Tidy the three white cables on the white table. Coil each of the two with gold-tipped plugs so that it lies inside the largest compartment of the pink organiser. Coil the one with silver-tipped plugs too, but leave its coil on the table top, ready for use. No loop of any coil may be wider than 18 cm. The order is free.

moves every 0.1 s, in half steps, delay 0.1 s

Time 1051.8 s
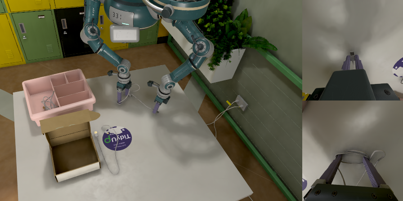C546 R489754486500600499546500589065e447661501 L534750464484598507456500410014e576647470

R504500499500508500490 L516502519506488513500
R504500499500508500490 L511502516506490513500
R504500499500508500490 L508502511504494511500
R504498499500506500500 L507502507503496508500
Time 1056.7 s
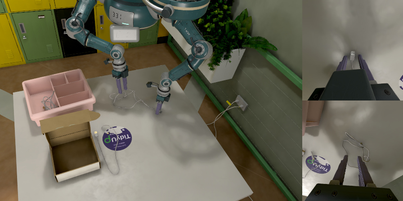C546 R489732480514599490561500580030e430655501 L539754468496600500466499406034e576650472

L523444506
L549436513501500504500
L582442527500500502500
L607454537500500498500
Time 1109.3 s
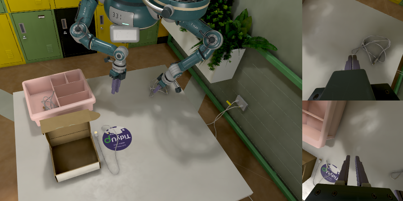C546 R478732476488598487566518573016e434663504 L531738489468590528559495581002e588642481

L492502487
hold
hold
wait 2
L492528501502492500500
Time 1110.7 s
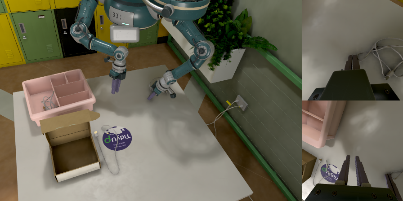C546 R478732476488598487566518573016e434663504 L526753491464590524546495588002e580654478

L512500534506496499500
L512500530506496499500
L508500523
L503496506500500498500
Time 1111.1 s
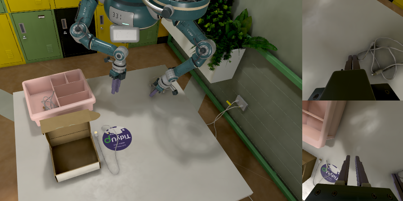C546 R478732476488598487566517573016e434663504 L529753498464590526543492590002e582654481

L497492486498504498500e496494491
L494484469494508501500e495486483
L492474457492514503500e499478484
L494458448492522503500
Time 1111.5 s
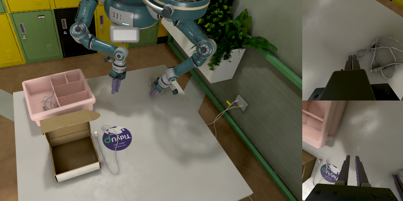C546 R478732476488598487566518573016e434663504 L529752496465590525546493589002e582652480

L495446440493526505500
L496448444493524505500
L496460456495520505500
L496478476498512502500
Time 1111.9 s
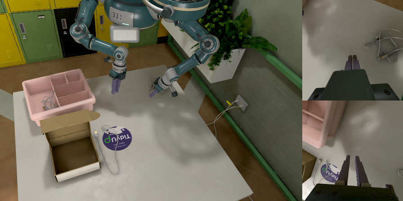C546 R478732476488598487566518573016e434663504 L528741485466591525560500580002e584645478

hold
hold
hold
L498500490494504501505
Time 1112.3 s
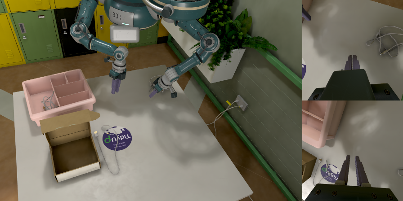C546 R478732476488598487566518573016e434663504 L527739482467591526564501577002e584644477

L494498479486508501507
L488496459474514501500
L483494440462520501511
L478492427453526501500
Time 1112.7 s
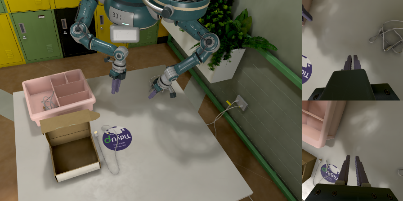C546 R478732476488598487566518573016e434663504 L526738477468593519568509572008e584644477

L476492423451528501504
L471494420453528499500
L464496417455528496503
L453502413457530490500e455520466
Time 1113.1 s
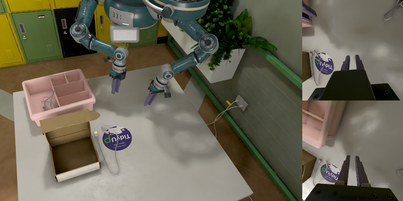C546 R478732476488598487566518573016e434663504 L521737461469595493581530550017e582645475

L444510409462530481503e430524452
L436514406465530476500
L432516409467530474500
L432516409469530473500
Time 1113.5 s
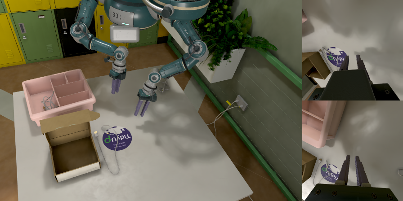C546 R478732476488598487566518573016e434663504 L509739442476593472593530521023e568650466

L432516409469528473504e391520473
L435516412471528473500
L441514423473526476500
L457510445481518483500
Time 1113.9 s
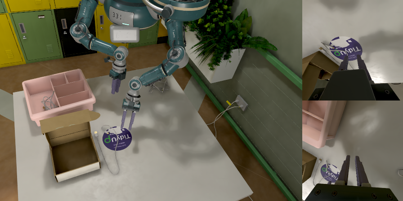C546 R478732476488598487566518573016e434663504 L495742422487589456599513495027e546655461

L476506468488510490500
L491504485493504495500
hold
L500502500
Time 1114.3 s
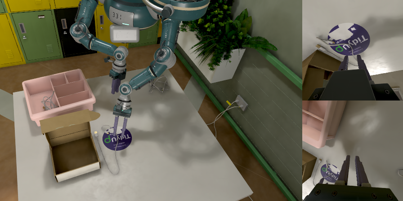C546 R478732476488598487566518573016e434663504 L488743414490585448599503485027e535658462

hold
L500502498500500500497
L498514490
L496530480
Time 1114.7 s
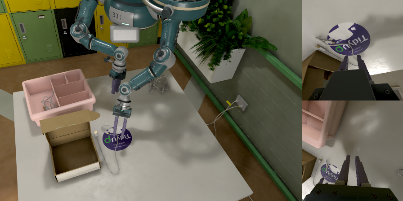C546 R478732476488598487566518573016e434663504 L488744414490585448599503485027e534658462

L493538475
L493538475
L496528480
L498518488
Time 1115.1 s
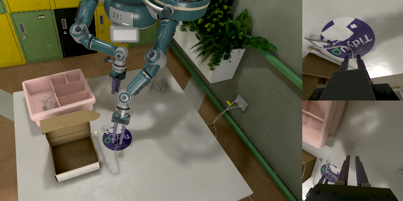C546 R478732476488598487566518573016e434663504 L487752408490585448599503485024e525664467

L499508494
L500504498500500500497
hold
L500500500500500500476
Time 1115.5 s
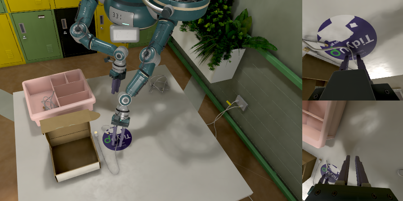C546 R478732476488598487566517573016e434663504 L487753407490585448599503485024e519666472

hold
hold
hold
hold
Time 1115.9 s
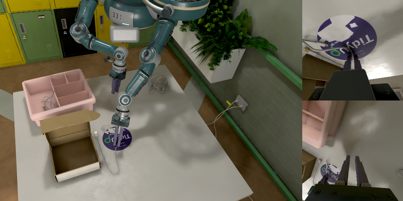C546 R478732476488598487566518573016e434663504 L487753407490585448599503485004e519666472

hold
hold
hold
R500502500500504498500 L503498504502504500500
R500502502500508498500 L510498512504510501500
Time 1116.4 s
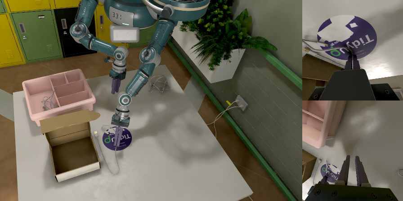C546 R478732476488598487566517573016e434663504 L487753407490585448599503485002e519666472

R500504502500514498500 L524498528507518503500e573472456
R501506504499520496503 L532498543511526502500e584468460
R499508506499524496500 L536500550514530501500e580470471
R499508508501528496500 L534500551514532501500e567474479
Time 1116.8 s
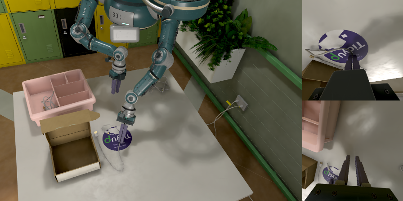C546 R478733477489599488575516564016e434664505 L492753414482587455596505471002e533662464

R499508508501532494500 L536500550512534500500e556474485
R501508506499532494505 L535500548512534498500
R501510508499534494500 L534502551512536498500
R501510508499534494506 L534502551512534500500e540480497
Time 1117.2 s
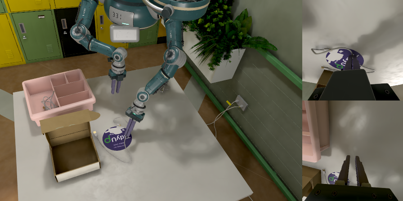C546 R478735478491599490588513545016e434666507 L499753424473591468586508449002e545656461

R499510508499534494500 L532500553510532500500e543486502
R499510508501534494500 L529500560510530498500e542488505
R499508506501534494500 L523500571508528499500
R501508506499532494503 L515500581506524499500
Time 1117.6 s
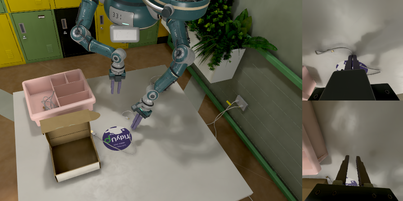C546 R478737480493599493597508521022e433669509 L506753436467593482572512431002e554653461

R501508508499530494500 L512502587504522499500
R501510508499530494500 L510502588504522499500
R499508506499528494500 L509500584504520499500
R499506504499522496500 L510500577504518497500
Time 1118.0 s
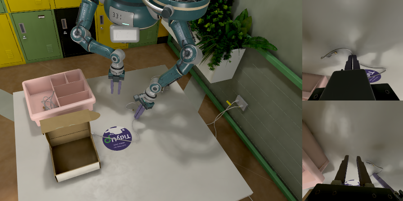C546 R478739481496600493600504499025e433671512 L509753454466593490559513421002e563654465

R501504504499516496500 L507500558504514497500
R502502502500510498500 L505500536502510500500
L503500518
R500500500
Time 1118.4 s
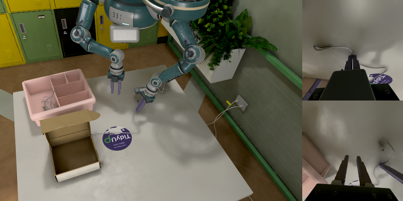C546 R478739482497600493599502488025e432673514 L510753465466594495552514416002e568655468

R500500500500500500500 L498500500502500500500
hold
R500500500
hold
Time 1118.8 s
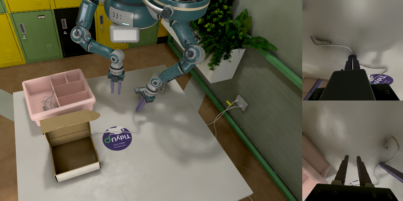C546 R478739482497600493599502488025e432673514 L510753466466594495552515416002e568655468

R498500502500514498500 L500500500500498500500
R493498505499554494500e498518525 L498500502502492500500
R484498513497592492500e493528538 L495500505508482499500
R474496523494608491500e477520539 L490498510513468495500
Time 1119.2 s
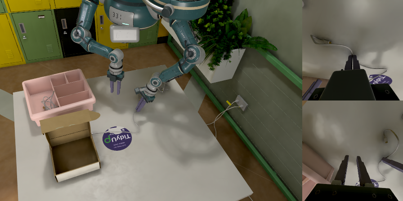C546 R477739483498600493593499462025e432674516 L510753466467594495555515418002e568655469

R467492529494612489500e458510538 L488498514517456495500
R460490536495612485500e452508550 L486498515517450495500
R457490541499610482500e456514567 L486498515519450494500
R455490543500612480500e462516580 L485496517519448494500
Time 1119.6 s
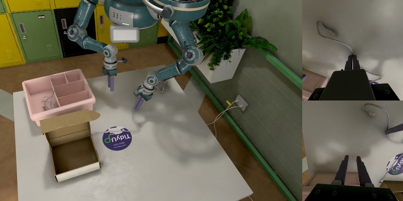C546 R470737489501600490536490407025e425678525 L507752468471596497579522442002e566658469

R455490541504612479500e471514583 L485498517519448492500
R460492536507610480500 L487498517519448492500
R467492529509610482500 L486498515519448494500
R476494523511610484500 L489498518517448493500
